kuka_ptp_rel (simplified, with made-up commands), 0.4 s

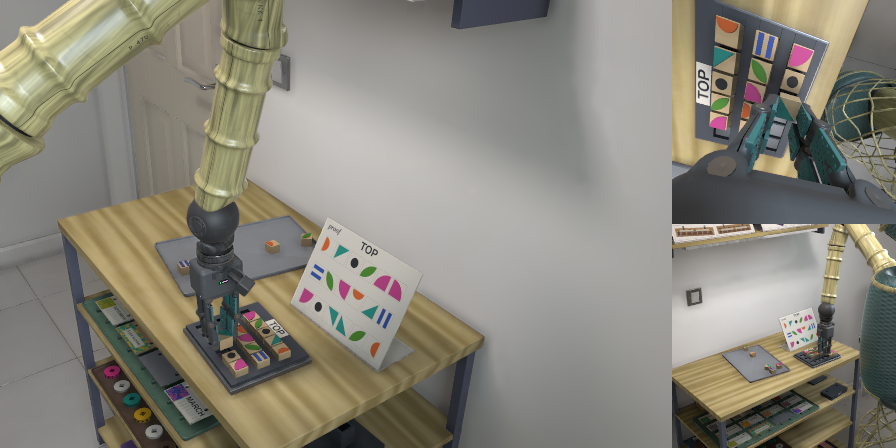R joints 139 34 -13 136 -113 -16 25, 437 -406 70, 1 0 -100, -83 56 -1, 25. Torso joints 702. Base. Camera -412 -933 825, 83 30 -47, 36 -93 4

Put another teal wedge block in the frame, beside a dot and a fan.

PTP_REL {A1 -0.41, A2 0.55, A3 0.32, A4 -0.32, A5 -0.11, A6 -0.35, A7 0.36}
GRIP(15.0)
